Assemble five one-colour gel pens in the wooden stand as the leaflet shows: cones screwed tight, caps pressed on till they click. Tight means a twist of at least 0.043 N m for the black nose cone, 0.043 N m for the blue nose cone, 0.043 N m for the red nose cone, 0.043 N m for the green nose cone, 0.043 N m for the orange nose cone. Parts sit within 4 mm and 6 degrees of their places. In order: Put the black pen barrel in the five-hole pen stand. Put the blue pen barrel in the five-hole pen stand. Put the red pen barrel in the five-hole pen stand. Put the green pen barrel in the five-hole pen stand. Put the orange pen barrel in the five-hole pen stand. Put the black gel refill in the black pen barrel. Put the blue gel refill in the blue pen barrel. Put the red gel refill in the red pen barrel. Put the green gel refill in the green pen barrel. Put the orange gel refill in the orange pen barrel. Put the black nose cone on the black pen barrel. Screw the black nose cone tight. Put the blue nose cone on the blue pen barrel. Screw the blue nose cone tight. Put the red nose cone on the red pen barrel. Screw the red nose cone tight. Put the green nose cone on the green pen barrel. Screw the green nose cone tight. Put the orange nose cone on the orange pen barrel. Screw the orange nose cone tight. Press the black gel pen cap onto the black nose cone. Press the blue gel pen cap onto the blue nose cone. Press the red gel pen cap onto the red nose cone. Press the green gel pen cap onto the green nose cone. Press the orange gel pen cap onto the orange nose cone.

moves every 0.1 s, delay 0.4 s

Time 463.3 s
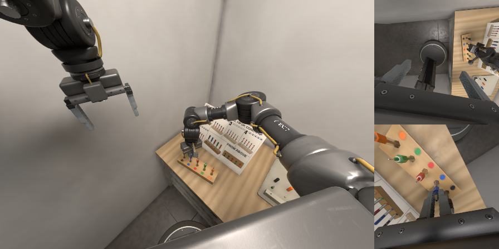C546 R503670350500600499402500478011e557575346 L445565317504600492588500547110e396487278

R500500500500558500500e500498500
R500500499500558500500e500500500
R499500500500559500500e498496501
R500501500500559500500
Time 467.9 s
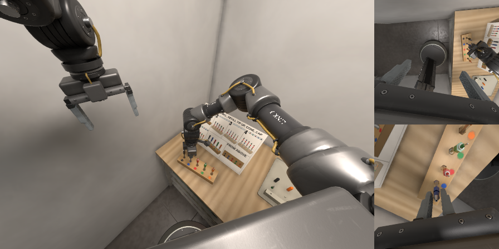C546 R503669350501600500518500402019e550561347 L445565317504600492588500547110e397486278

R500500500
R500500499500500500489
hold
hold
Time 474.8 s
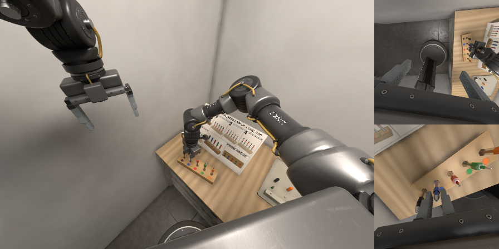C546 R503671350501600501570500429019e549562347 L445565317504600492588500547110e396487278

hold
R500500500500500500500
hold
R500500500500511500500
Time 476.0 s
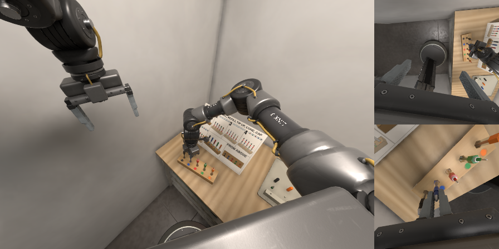C546 R503671350501600500533500405011e552565347 L445565317504600492588500547110e396487278

R500500499500554500500e506511498
R500500499500555500500
R500501500500555500500
R500501500500555500500e504509498
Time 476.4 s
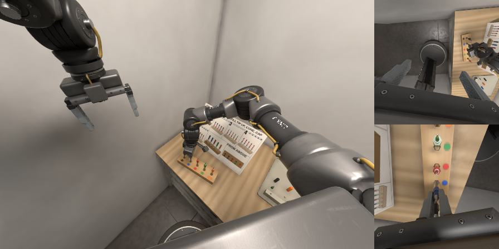C546 R503671350501600500448500414011e556572346 L445565317504600492588500547110e396487278

R500500499499554500500e501501500
R500500499500555500500
R499500500500555500500e500499500
R500500500500555500500e501499500
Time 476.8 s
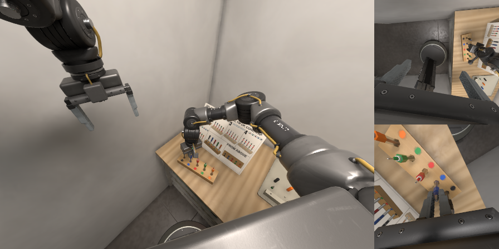C546 R503671350500600500403500475011e557577345 L445565317504600492588500547110e396487278

R499500500500555500500e500499500
R500500499500555500500e501500500
R500500500500554500500
R500500500500544501500e502500500
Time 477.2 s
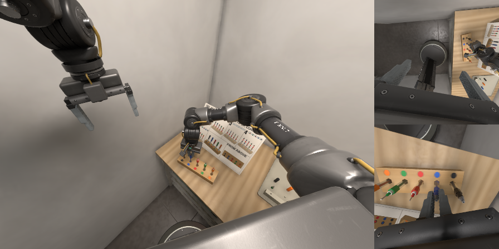C546 R503671350500600500413500549011e558576345 L445565317504600492588500547110e396487278

R500500500500523501500
R499500499500507500500
hold
R499500500
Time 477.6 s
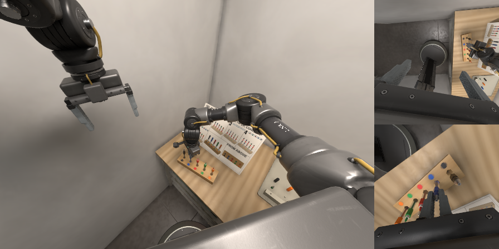C546 R503671350500600500471500596011e558577345 L445565317504600492588500547110e396487278

hold
R500500500500509501500
R500500500500523501500
R500500500500533500500e499497501
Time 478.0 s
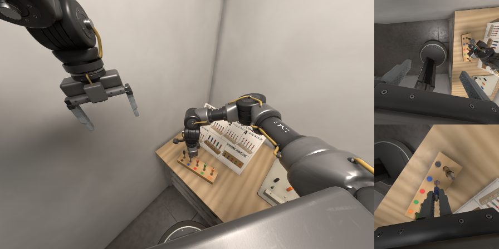C546 R503671350500600500483500598011e558577345 L445565317504600492588500547110e396487278

R499500500500537500500
R500500500500531500500
R500500500500522500500
R500500500500515500500
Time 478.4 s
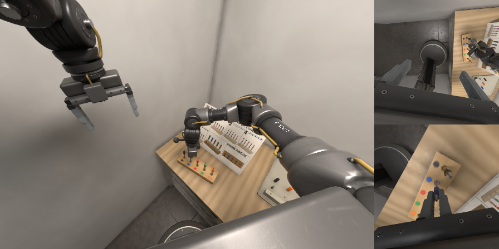C546 R503671350499600500503500600011e558577345 L445565317504600492588500547110e396487278

R500500499500512500500e500499500
R500500499500512500500e499495501
R500500499500512500500e497492502
R500500500500513500500
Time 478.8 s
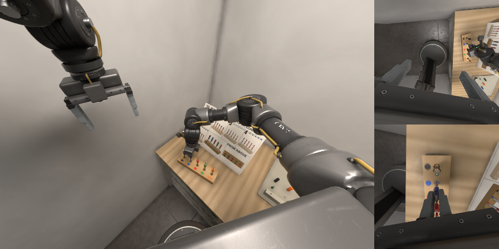C546 R503671350499600501541500591011e559578345 L445565317504600492588500547110e397487278

R500500500500500500500
hold
hold
hold
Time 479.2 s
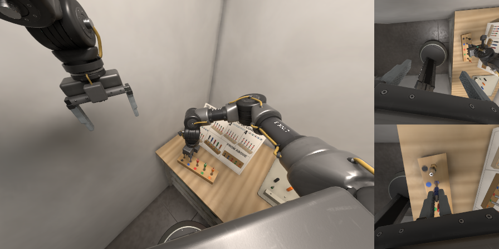C546 R503671350499600501554500584011e558577345 L445565317504600492588500547110e396487278

hold
R500500500500503500500
R500500500500516500500
R500500500500527500500
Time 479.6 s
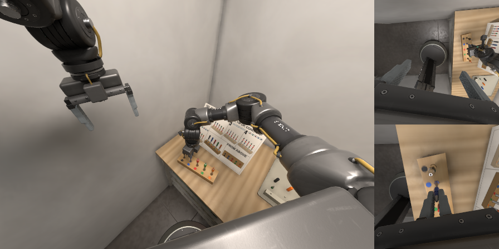C546 R503671350499600501554500584011e558576345 L445565317504600492588500547110e396487278

R500500499500522500500e499500500
R500500499500508500500
R500500499500492500500e497491502
R500500500500483500500
R500500500500486500500
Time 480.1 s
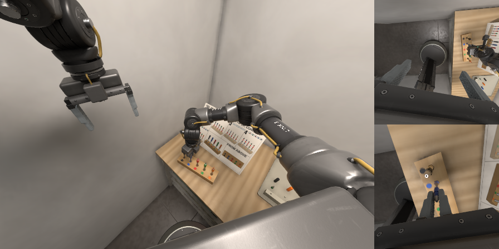C546 R503671350500600501569500572012e558578345 L445565317504600492588500547110e396487278

R500500500500494500514
R500500500500499500513
hold
hold
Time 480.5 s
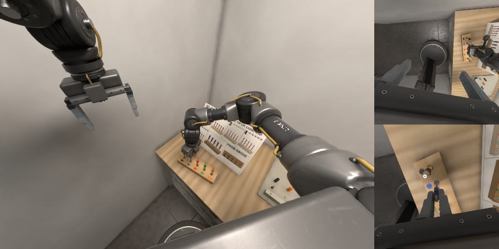C546 R503671350500600501566499575011e557575346 L445565317504600492588500547110e396487278

hold
hold
hold
hold
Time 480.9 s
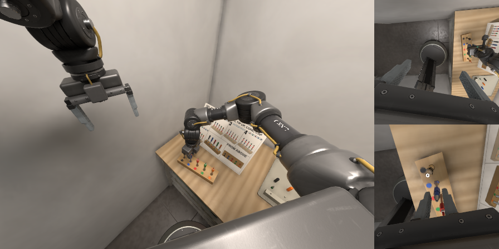C546 R503671350499600501562500578025e557575346 L445565317504600492588500547110e396487278

hold
R500484500
R502470499500499500500
R510467497500493500500
R521477493500487500500
R532486491500483500500
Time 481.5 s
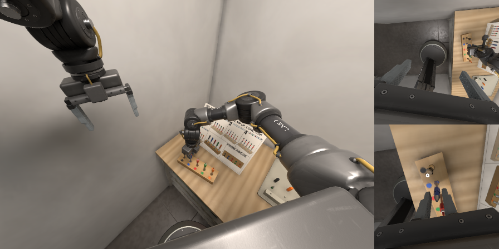C546 R503669350500600501562500578024e557574346 L445565317504600492588500547110e396487278

R540491490499480500500e538488498
R544496488499480500500e539489496
R545498487500480500500e543493493
R545501485500480499500e543496491
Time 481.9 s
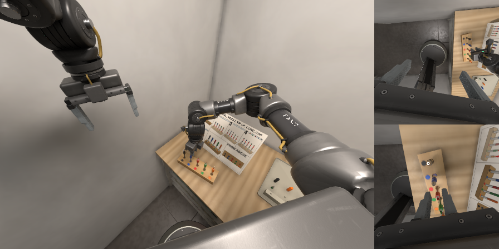C546 R508659348499600501552499585024e563568347 L445565317504600492588500547110e397487278

R546501485500480499500
R545503485499480500500
R545504484499480500504
R546505484500480500500
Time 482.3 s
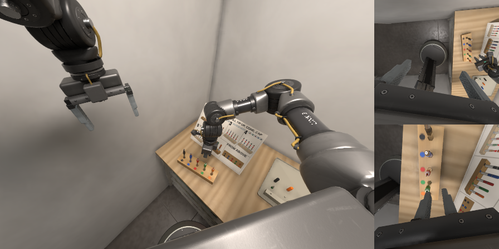C546 R526657343499600501526499596024e579563345 L445565317504600492588500547110e396487278

R546506483500480499500
R545506482500480499500
R545507482500480500500
R545507482500480500500
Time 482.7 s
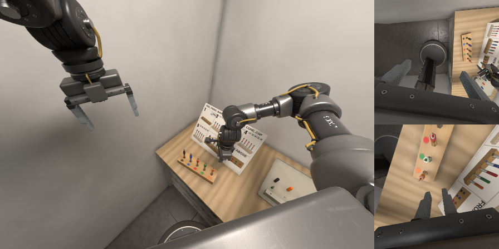C546 R547659336499600500494499600025e602563337 L445565317504600492588500547110e396487278

R546508481500479500500e541498465
R546508480500479499500
R546508480500480500503
R545508479500480500500
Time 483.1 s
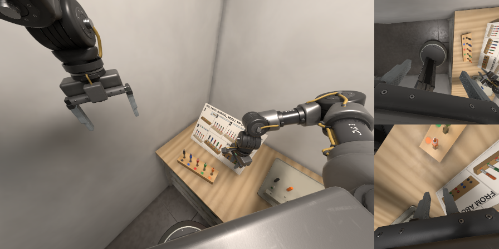C546 R565662329499600500467499594028e620564325 L445565317504600492588500547110e396487278

R545509479500480500496
R545509478500479499500
R545509478500480500500
R545510478500480500500
